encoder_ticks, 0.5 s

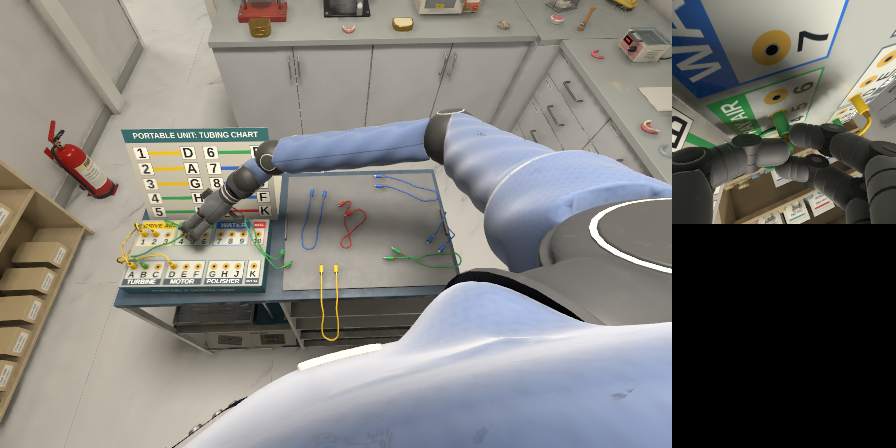R joints 54 30 -85 91 -29 0 -9, 741 155 89, 12 80 -58, -81 42 41, 0, tips 0 -7 157, 15 13 161, -15 3 158. Torso joints 920. Base. Head -25 58. Camera 119 -34 900, 47 -22 -85, -43 -90 0
2662,2388,1082,3085,1720,2048,1944,0,0,-7,157,15,13,161,-15,3,158,920,0,0,2048,1760,2711

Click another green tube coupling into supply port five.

2669,2407,1088,3109,1711,2043,1951,26,0,-24,159,15,23,160,-15,25,160,920,0,0,2048,1762,2711
